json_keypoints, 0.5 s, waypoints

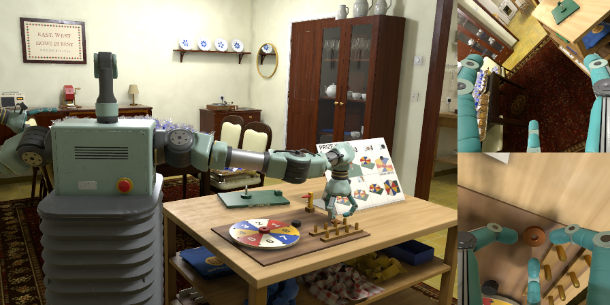R 176 -805 32, 0 1 -100, -95 -31 0, 47, tips 0 -32 132, 27 16 133, -27 16 132. L 437 310 317, 39 -85 -35, -92 -33 -21, 142, tips 0 82 147, 71 -41 147, -71 -41 147. Base. Camera -1226 -270 572, 97 -9 -20, -8 -100 2
{"right": {"points": [176.3, -805.5, 152.5, 207.6, -794.6, 32.4, 144.0, -815.2, 32.6], "thumb": [0.0, -31.8, 132.3], "index": [27.2, 15.6, 132.5], "middle": [-27.1, 15.7, 132.5]}, "left": {"points": [390.1, 411.7, 359.2, 362.2, 282.6, 299.9, 511.3, 336.4, 334.2], "thumb": [0.0, 82.0, 146.6], "index": [71.1, -41.0, 146.5], "middle": [-71.1, -41.0, 146.5]}, "base": [0.0, 0.0, 0.000]}

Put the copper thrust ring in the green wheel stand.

{"right": {"points": [175.4, -805.8, 124.0, 207.1, -795.0, 3.9, 143.2, -815.7, 4.0], "thumb": [0.0, -31.8, 132.2], "index": [27.7, 15.8, 132.7], "middle": [-27.6, 16.1, 132.7]}, "left": {"points": [390.3, 412.1, 359.2, 362.3, 283.0, 299.9, 511.4, 336.7, 334.0]}, "base": [-0.1, 0.0, 0.000]}
